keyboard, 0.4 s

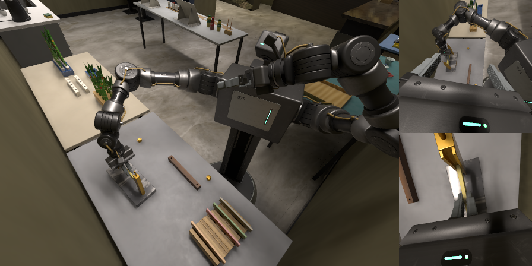R -289 805 463, 25 94 -22, -67 1 -74, 7. L 119 314 489, -70 57 44, 68 33 65, 110. Base. Camera 944, 4 74 67, 100 -6 0

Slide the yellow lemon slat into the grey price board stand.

R> f61 x7
